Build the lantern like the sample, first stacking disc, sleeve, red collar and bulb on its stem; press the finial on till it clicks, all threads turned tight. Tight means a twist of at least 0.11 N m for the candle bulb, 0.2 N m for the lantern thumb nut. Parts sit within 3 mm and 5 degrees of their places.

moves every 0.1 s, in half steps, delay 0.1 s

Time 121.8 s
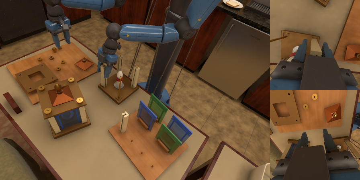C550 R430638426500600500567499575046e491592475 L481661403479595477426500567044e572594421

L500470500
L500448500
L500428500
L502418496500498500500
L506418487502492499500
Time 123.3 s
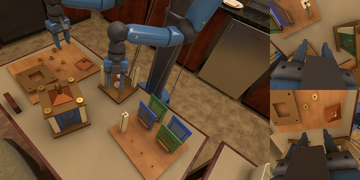C550 R430638427500600500567500575046e491592475 L501641360505595470402500482044e570592410

L545518409497444499500
L539516422499452498500
L529512440500462500500
L520508460500474500500
L511502479498486501500
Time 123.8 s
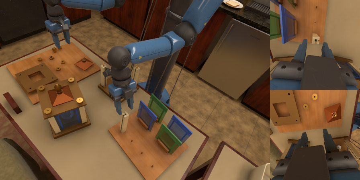C550 R430638426500600500567499575046e491592475 L512646339518595476420500441044e565589400

L505500492498494501500
L502500499
hold
hold
L500520500
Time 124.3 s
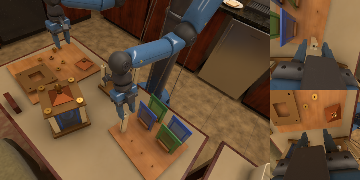C550 R430638427500600500567499575046e491592475 L513646337519595476422500437044e565589400

L501542502
L501554502
L501558502
L500554500500500500500
L500540500
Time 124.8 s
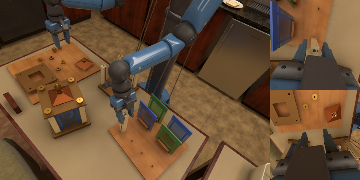C550 R430638426500600500567499575046e491592475 L513660337520595476422500437044e564588398

L500520500
hold
L501500502
L501500502500500500460
L500500500500500500460
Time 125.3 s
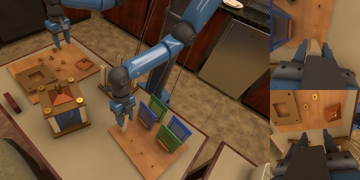C550 R430638426500600500567499575046e491592475 L513663337520595476422500437044e563588398

L500500500500500500460
hold
L500498500500500500460
L500498500
hold
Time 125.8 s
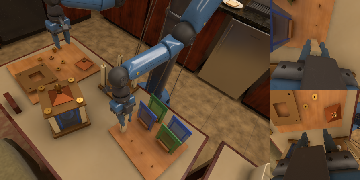C550 R430638426500600500567499575046e491592475 L513663337520595476422500437026e563587398

hold
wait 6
L500480500
L501458502
L499438505500504500500
L498426513500510500500
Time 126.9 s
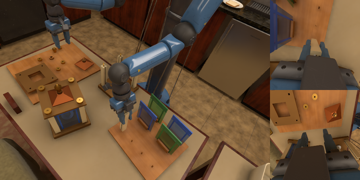C550 R430638426500600500567499575046e491592475 L513655337519595476422500438026e565589400

L495422526499524498500
L493424542497538499500
L490426557497552499500
L487428571498564501500
L485430579498570501500
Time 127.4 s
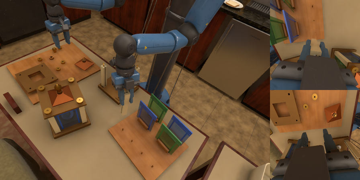C550 R430638426500600500567499575046e491592475 L510634350507595469403499474026e574593409

L485432579498570501500
L483432580498572501500
L483432580499572503500
L483434580499570503500
L483442576499566503500
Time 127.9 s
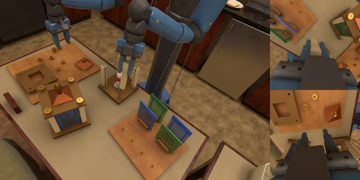C550 R430638426500600500567499575046e491592475 L506616372484594470408497540026e583596417

L486470565499554503500
L491500550501542502500
L494520529500526500500
L497528511500510500500
L499520503
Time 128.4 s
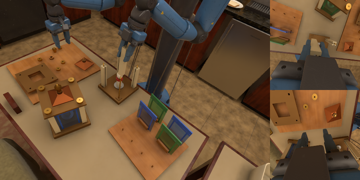C550 R430638427500600500567499575046e491592475 L504615384474594477427496568026e587596420

hold
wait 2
L500500500
L500504500
L500508500
L500510500
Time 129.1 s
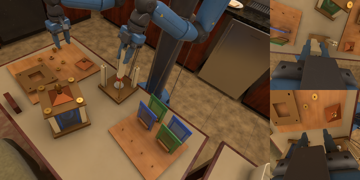C550 R430638426500600500567499575046e491592475 L504618384474594477426496568026e588596420

L500510500
L502508499
L503508501
L503510501
L501510502
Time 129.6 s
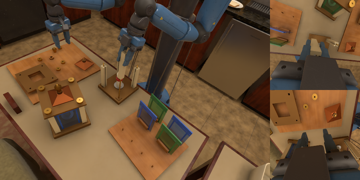C550 R430638426500600500567499575046e491592475 L504620383474594477426496568026e590596421

L500508500
hold
hold
L500500500
L496510500501500495500
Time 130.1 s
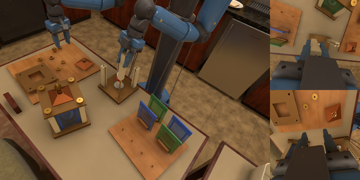C550 R430638426500600500567499575046e491592475 L504622383474594477426496568026e590596421

L491522501501500490500
L493538500499500491500
L496554500500500496500
L499568503
L502576503
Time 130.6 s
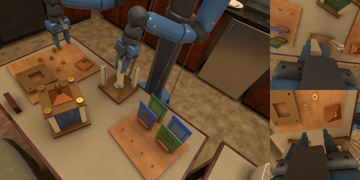C550 R429638426500600500567499575046e491592475 L503635383479595477426500567026e589596420

L501578502
L501578502
L501574502
L501566502
L501548502
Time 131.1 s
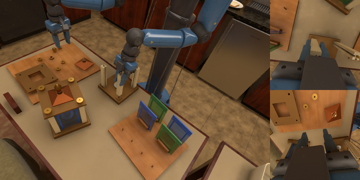C550 R430638426500600500567499575046e491592475 L503656384479595477426500567026e591596421

L501532502
L500516500
hold
L500498500
hold
hold
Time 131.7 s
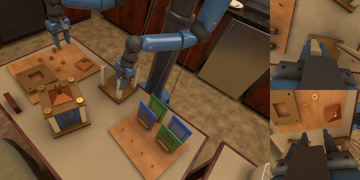C550 R430638426500600500567499575046e491592475 L503661383479595477426500567026e591596421

L500500500500500500518
hold
hold
hold
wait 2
L502488499
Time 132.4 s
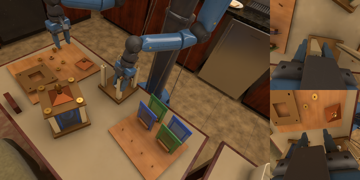C550 R430638426500600500567499575046e491592475 L503660383479595477426500567044e591596421

L502470499
L500448500
L500428500
L503418498500498500500
L512418493502494499500
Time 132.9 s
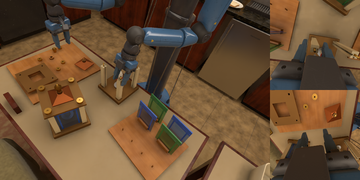C550 R430638427500600500567499575046e491592475 L503643383479595477425500567044e591596421

L530430477502482499497
L556454457501468497500
L577482442502456496500
L587504435503450498500
L592516432503448498500
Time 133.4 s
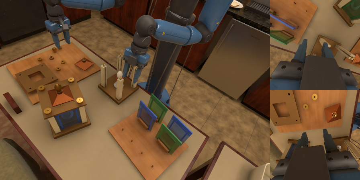C550 R430638426500600500567499575046e491592475 L519635371488596475409499541041e595596422

L594520431502446499496
L594520431502446499494
L592520432503446498500
L592520432503446498500
L592520432502446499500
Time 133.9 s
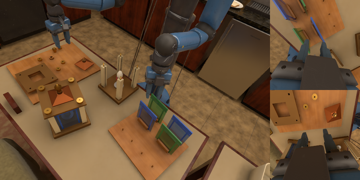C550 R430638427500600500567499575046e491592475 L547641351503597476401500486035e597596425

L592520432502446499495
L592520432502448499500
L588520437503450501500
L576516444503456501500
L560512456500464500500
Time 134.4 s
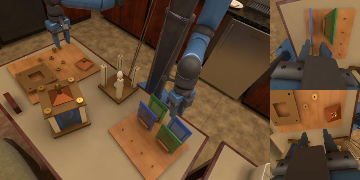C550 R430638426500600500567499575046e491592475 L568646336511598482415500447030e593596419

L540508469500476500500
L523506484500486500497
L509502492499494498497
L502500499499500498497
hold
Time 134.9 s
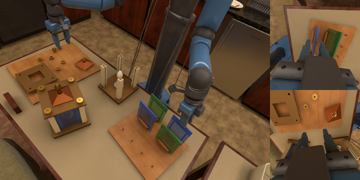C550 R430638426500600500567499575046e491592475 L574647331513598484422500437027e592596416

L500500500500500500500
L500500500
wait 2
L500516500
L501536502
L501550502
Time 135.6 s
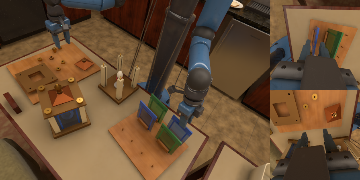C550 R430638426500600500567499575046e491592475 L574651331513598484422500437027e592596416

L500558500
L500560500
L500558500
L501548502
L501534502
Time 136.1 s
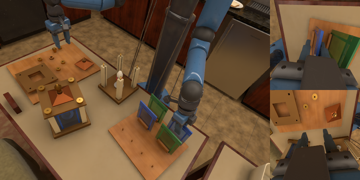C550 R430638426500600500567499575046e491592475 L574666331513598484423500437027e592596415

L500518500
L500506500
hold
L500498500500500500473
hold
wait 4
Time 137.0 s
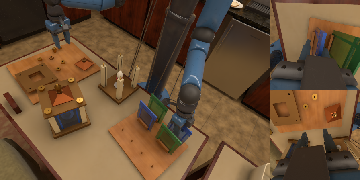C550 R430638426500600500567499575046e491592475 L574669331513598484423500437027e592596415

hold
hold
hold
hold
L500480500
L500458500
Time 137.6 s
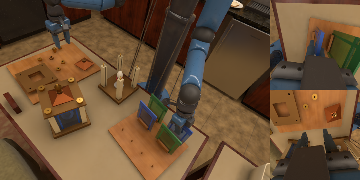C550 R430638426500600500567499575046e491592475 L574668331513598484423500437008e592596415

L499436503500502500500
L497420507500506500500
L491414512501514497500
L486416516502522496500
L480420521501534495500
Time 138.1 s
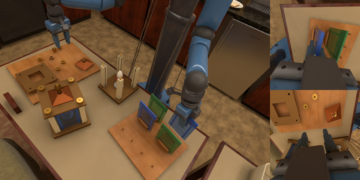C550 R430638426500600500567499575046e491592475 L573649333513598483418501443008e593596418

L473424528500544493500
L464430541499558491500
L455434549498570489500
L451446553495578489500
L447456556494582490500
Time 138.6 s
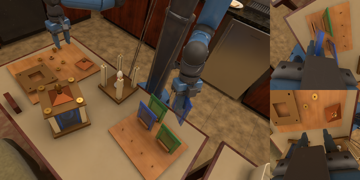C550 R430638426500600500567499575046e491592475 L563629343510596475401508492008e596596425

L445468557494584490500
L444476555492584491500
L443480556490584495500
L444480558488584496500
L442482559489584497500
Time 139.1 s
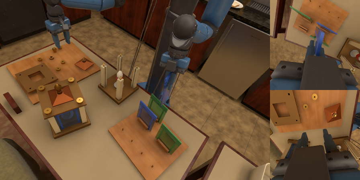C550 R430638426500600500567499575046e491592475 L548621359494593465426519564008e606595433

L440482560490584499500
L441482561488584500500
L441482561488584503500
L441482564488584507500
L440482567491584508500
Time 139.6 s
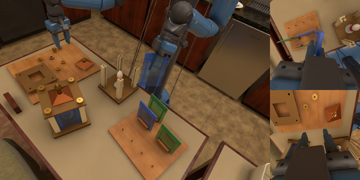C550 R430638426500600500567499575046e491592475 L532616376467589470493530595008e614594435

L440482574494584506500
L439486581499582503500
L445496594506568491500
L454508605514548477500
L467520604519526465500
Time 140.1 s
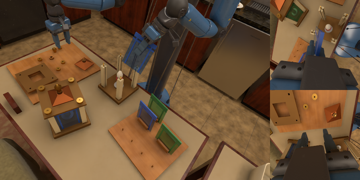C550 R430638426500600500567499575046e491592475 L516613402459591502561526575008e607596427

L479528592519510458500
L486540569516502465500
L492546545512498477500
L497546523506498487500
L500538507
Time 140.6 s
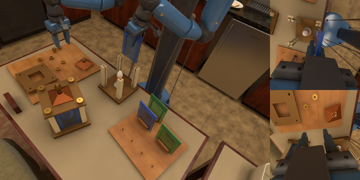C550 R429638427500600500567499575046e491592475 L512623418484598514568501574008e595596422

L501522502
hold
hold
hold
L500500500
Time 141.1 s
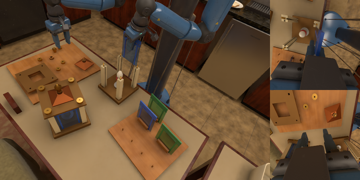C550 R430638426500600500567499575046e491592475 L512627418484598514568500574008e596596422

L500504500
L500508500
L500510500
L501512502
L501510502
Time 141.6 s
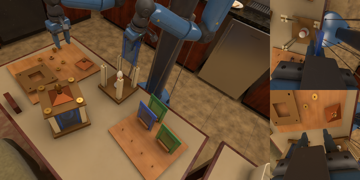C550 R430638426500600500567499575046e491592475 L512629418484598514568500574008e596596422

hold
hold
L500516500
L502536499
L502554499
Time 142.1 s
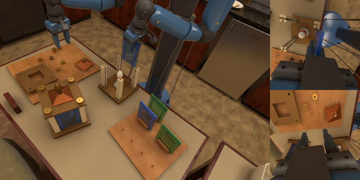C550 R430638426500600500567499575046e491592475 L512633419485598514568500574008e598596423

L500564500
L500570500
L501572502
L501572502
L502568499
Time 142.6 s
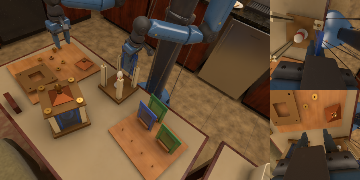C550 R430638426500600500567499575046e491592475 L512651419485598514568500574008e600596423

L502558499
L500548500
L500534500
L500522500
L500512500
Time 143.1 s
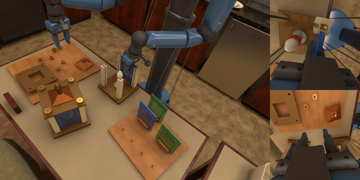C550 R430638426500600500567499575046e491592475 L512665418485598514568500574008e599596423

hold
hold
L501498502500502500521
hold
hold
L502500499
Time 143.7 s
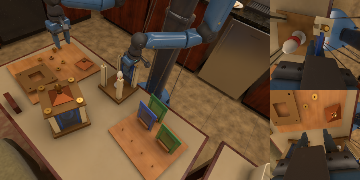C550 R430638426500600500567499575046e491592475 L512666419485598514568500573014e599596423

hold
hold
L500496500
L500480500
L500458500
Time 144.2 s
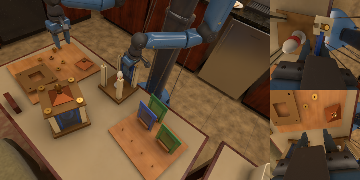C550 R430638426500600500567499575046e491592475 L513664418485598514568500573029e600596423

L498436501
L500420500
L501414495
L503416486
L510424466
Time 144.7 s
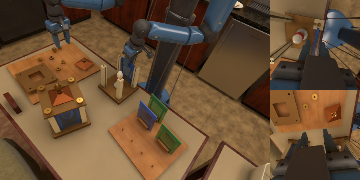C550 R430638427500600500567499575046e491592475 L513646418484598514568500573029e600596423

L520440444500504500500
L528468420499506498500
L534494402499506498500
L536512394500506500500
L538522393500506500500
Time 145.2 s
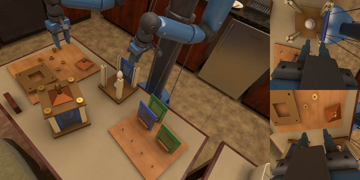C550 R430638427500600500567499575046e491592475 L519636398485598515571500570029e597596424

L538526393499506498500
L538528393499506498500
L538526393499506498500
L536526394497506499500
L535524399497506499500
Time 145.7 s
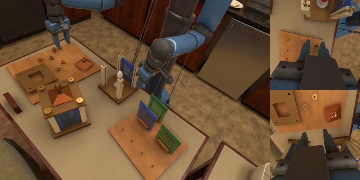C550 R430638427500600500567499575046e491592475 L531643366486598516575500566029e590596417

L532522410
L524518432499504498500
L515512456
L508504479
L503500493
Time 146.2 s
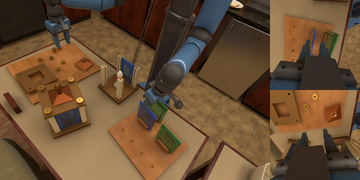C550 R430638426500600500567499575046e491592475 L536647350487598517577499563029e586595408

L500500500498500501500
L500500500
L500502500
L500518500
L500536500
